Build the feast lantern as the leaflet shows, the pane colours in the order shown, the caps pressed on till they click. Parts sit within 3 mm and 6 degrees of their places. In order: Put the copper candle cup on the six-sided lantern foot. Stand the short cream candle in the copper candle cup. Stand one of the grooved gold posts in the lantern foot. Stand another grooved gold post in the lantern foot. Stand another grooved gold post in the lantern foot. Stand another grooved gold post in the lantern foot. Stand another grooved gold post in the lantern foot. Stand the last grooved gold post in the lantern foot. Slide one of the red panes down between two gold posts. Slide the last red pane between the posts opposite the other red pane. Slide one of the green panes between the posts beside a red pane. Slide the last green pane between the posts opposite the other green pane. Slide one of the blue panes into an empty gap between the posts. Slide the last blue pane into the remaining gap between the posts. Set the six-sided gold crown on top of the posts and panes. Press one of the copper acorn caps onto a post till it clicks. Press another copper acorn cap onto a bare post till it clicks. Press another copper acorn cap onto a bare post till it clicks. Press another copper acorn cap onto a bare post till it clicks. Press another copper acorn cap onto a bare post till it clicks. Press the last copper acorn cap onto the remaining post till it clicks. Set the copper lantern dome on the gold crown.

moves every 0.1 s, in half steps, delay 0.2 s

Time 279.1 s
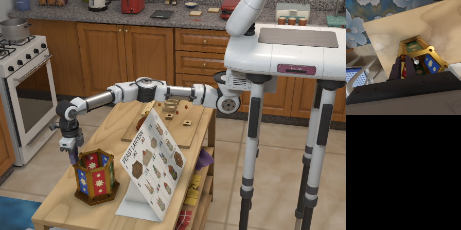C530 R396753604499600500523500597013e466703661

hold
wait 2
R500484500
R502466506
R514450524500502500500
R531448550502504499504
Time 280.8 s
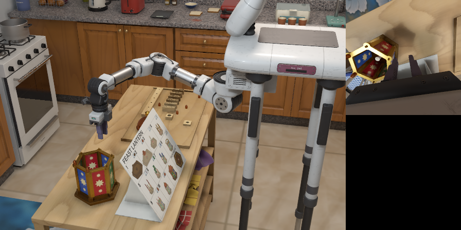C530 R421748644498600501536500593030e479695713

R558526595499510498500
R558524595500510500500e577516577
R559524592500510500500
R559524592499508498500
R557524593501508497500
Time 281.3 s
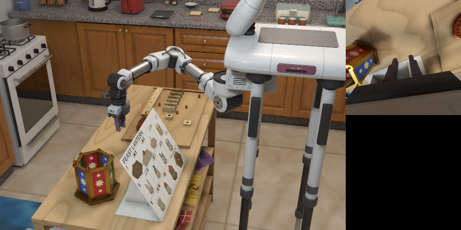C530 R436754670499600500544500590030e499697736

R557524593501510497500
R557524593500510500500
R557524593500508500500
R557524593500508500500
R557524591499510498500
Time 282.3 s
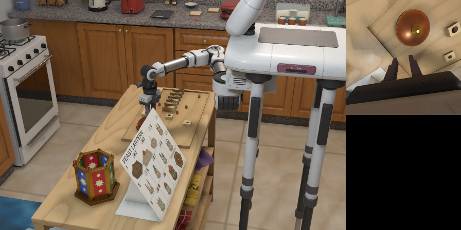C530 R468767720499600500559500581030e551705758

R557524593500510500500
R557524593500510500500
R557526591500510500500
R555528592502510499500
R555530592502508499500
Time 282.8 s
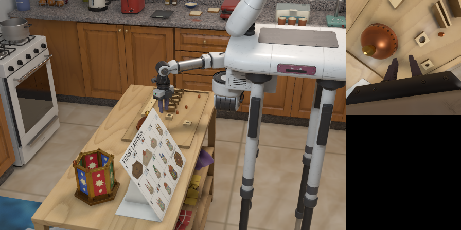C530 R484774746499600500566501575030e575710756

R552536585500508500500
R545540574500508500500
R530538553
R516530528502502499500
R506518510
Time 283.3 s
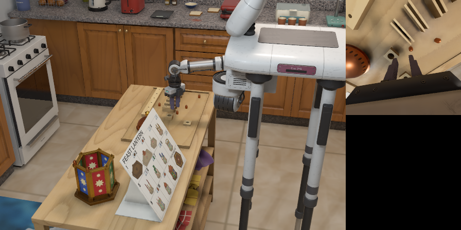C530 R499783769499600500572501570030e588715752

hold
hold
hold
hold
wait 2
R501510502498502501500
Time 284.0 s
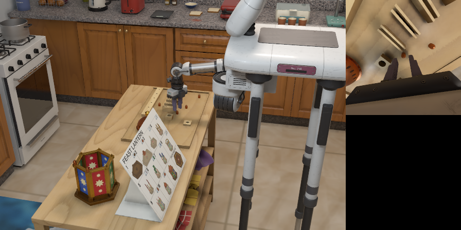C530 R501787773500600501572500569030e588717752

R499518503e499520503
R499522503
R498518501
R500510500
hold
hold
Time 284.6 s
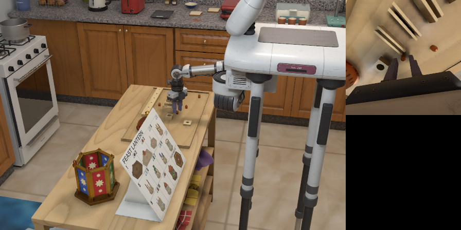C530 R501791773500600500573501568030e588720752

R500500500500500500470
hold
hold
hold
hold
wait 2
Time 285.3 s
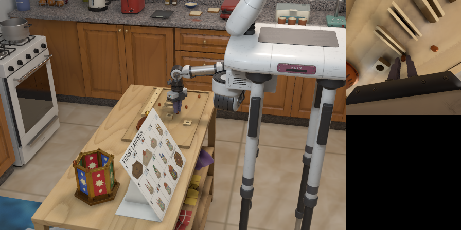C530 R501792773500600500573500568013e588720752

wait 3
R499484498
R498464496
R494438490
R485420478499498498500
R472418457
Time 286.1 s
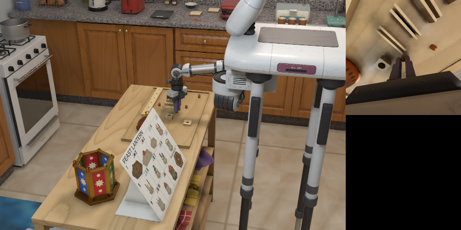C530 R500788773499600500573501568011e588718752

R460426439500496500500
R450440425500496500500
R443454419
R439468415500496500500
R440478410500496500500
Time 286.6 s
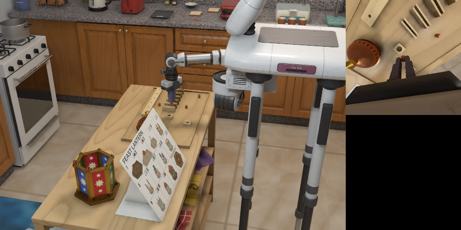C530 R492768760500600500571500570011e582707754

R439482408500496500500
R438484411500496500500e419490509
R438486411498496501500
R437486409498496501500
R437484409500496500500
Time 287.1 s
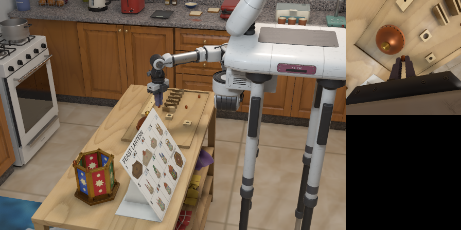C530 R475762736500600501569500572011e563702757

R440486410500496500500
R440486410500496500500
R441486408500496500500
R444486406
R448486405498496501500
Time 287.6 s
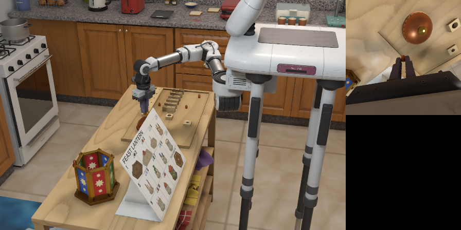C530 R458758711500600500566500575011e537697755

R451484401498496501500e411492461
R455484400501496502500e413494456
R460486397501496502500
R465486398500496500500
R468484396500496500500
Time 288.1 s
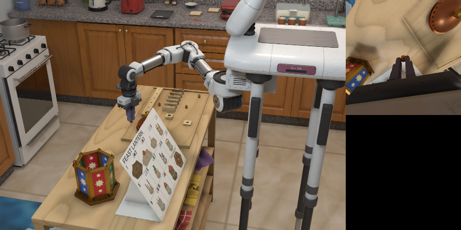C530 R444754685500600500564500577011e512694744

R474484394500496500500
R478486392499496503500
R481486391499496503500
R484486392500496500500
R484486392500496500500
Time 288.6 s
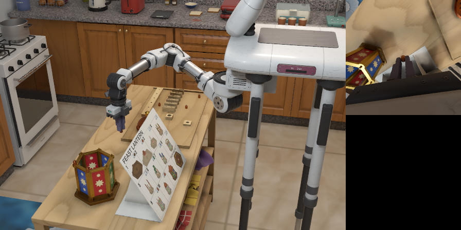C530 R436750656499600500561500579011e492691727

R483486390500496500500
R483488390500496500500e451502412
R483490390499496503500e457506410
R484494392499496503500
R486500396
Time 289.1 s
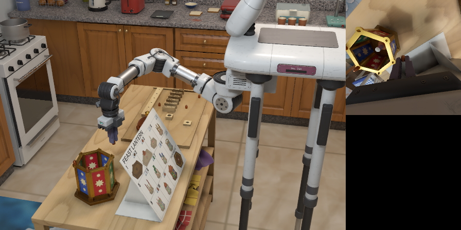C530 R431746626500600501558499582011e477689704

R487506406500498500500
R491516435500498500500
R494520464
R497514486
R498504496
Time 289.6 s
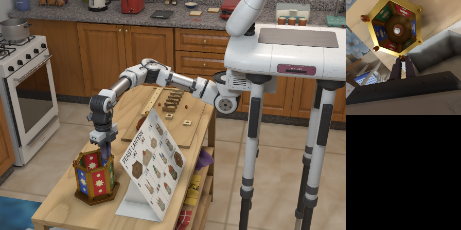C530 R428747601500600501555499583011e469691681

hold
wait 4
R501506497
R503512497498498501500
R501516497
R500516500
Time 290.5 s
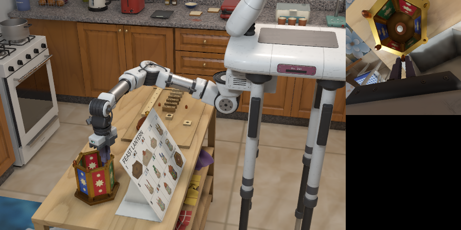C530 R427749599499600501555500583011e469692679

R500516500
R500518500
R500520500
R500524500
R498524501
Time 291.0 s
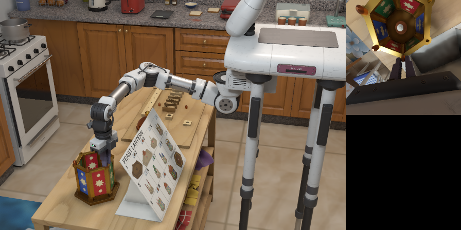C530 R428753598499600500555501584011e468694680

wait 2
R499516503
R499508503
R498500501
R498494501
R500492500
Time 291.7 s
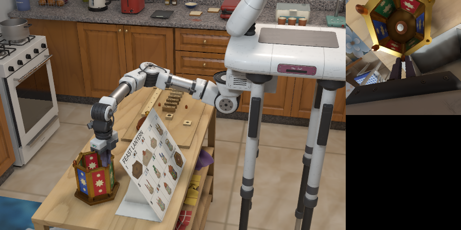C530 R428753598498600499555502584011e468694680

hold
hold
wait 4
R500502500
R500506500500500500515
R500506500
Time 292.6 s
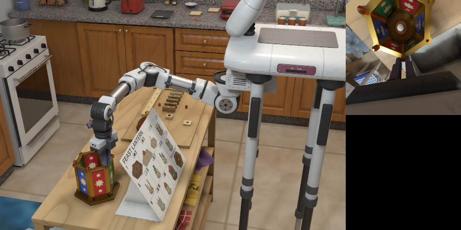C530 R428752598499600500555501584011e468694680

hold
hold
hold
hold
hold
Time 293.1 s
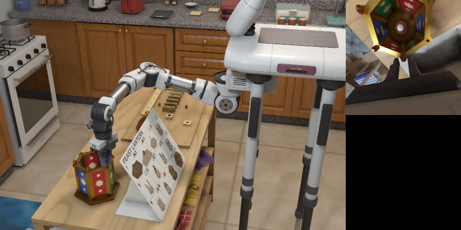C530 R428753598499600500555501584026e468694680

hold
R500484500
R502466506
R507450527
R513446553500500500504
R518460581500498500500
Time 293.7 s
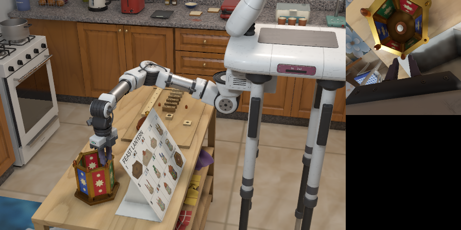C530 R428748599499600500555501584026e469693680

R526482600
R527500608
R527508608501496497500e540502598
R527514608e543512595
R527518608500496500500
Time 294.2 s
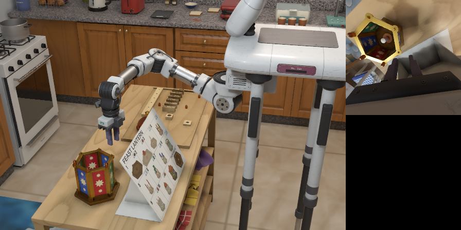C530 R434742624498600500554501584030e477687701

R526520606
R526520606501498497500
R526520606501498497500
R526518606500496500500
R526518606
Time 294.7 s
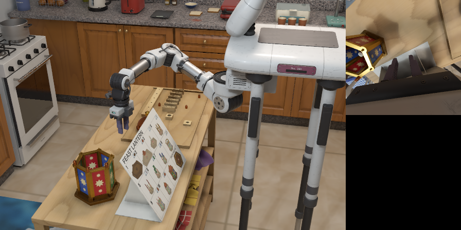C530 R441747653499600500551501586030e491690725

R526518606
R526520606501498497500
R526520606501496497500e575526551
R524520607
R523518605500498500500
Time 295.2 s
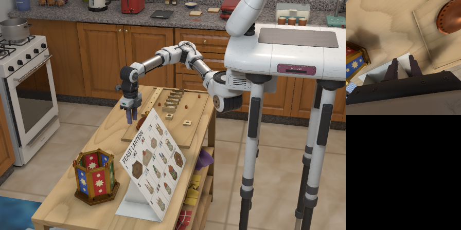C530 R448752682499600500549501587030e511694744

R525518604500498500500
R526518606502496499500
R526520606
R524518607500498500500
R524518607501498502500
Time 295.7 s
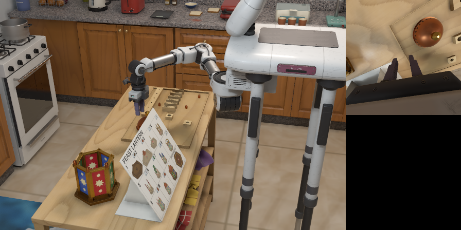C530 R455757710500600500546500589030e532700754

R524520607501498502500
R524520607500496500500
R526518606e545522505
R526518606502498499500e543522504
R524518607502498499500
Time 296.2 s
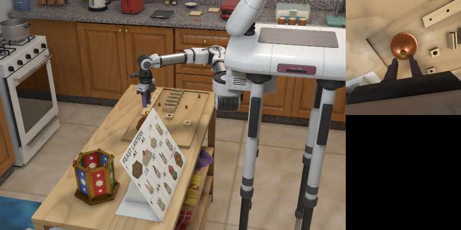C530 R462762739499600499544501590030e550705758

R523520605
R524522607501498502500
R523522605501496502500
R523526605
R522536601502498499500
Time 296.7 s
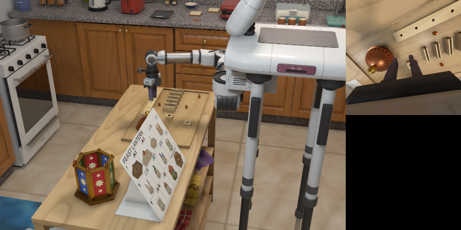C530 R469767768499600499542501591030e559710758

R522546597502496499500
R519558583
R513566564
R506558536
R502542514
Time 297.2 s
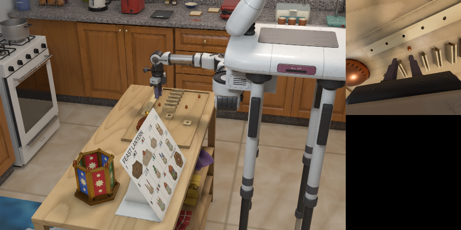C530 R475780793500600500540500592030e559716759

R500522504
hold
hold
hold
hold
hold
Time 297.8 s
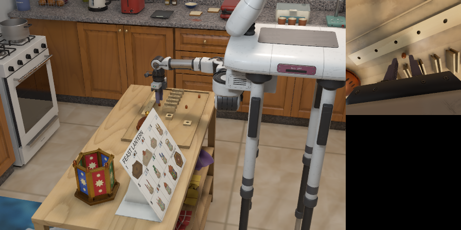C530 R476787797500600500540500592030e558721759

hold
R500510500
R501520502
R499524503
R500518500
R500510500
R500504500
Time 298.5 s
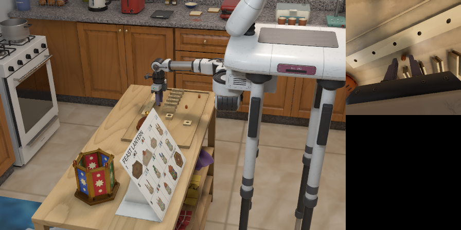C530 R476791797500600500540500592030e557723759

hold
R499500498498498501470
R500500500
R500500500500500500500
hold
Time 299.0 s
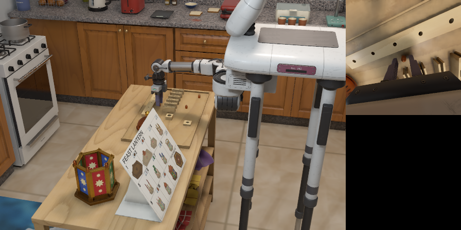C530 R476792797500600500539500592030e557724759

hold
hold
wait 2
R500484500
R498468494
R490450476
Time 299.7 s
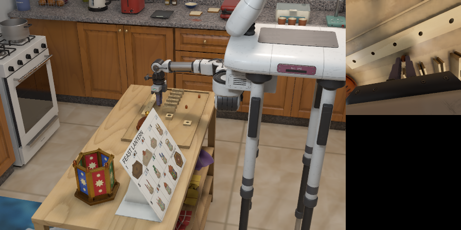C530 R476792797500600500539500592013e557724759

R481438454
R470440432
R465450415e489478500
R460462406e485486500
R459470404
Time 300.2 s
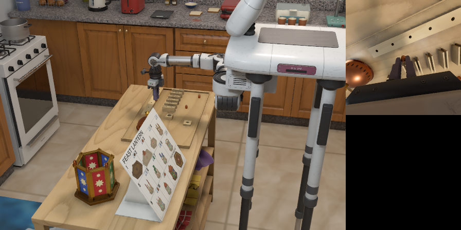C530 R471778786500600500539500592013e558717759

R459474404
R458478403
R458480403
R458480403
R458480403
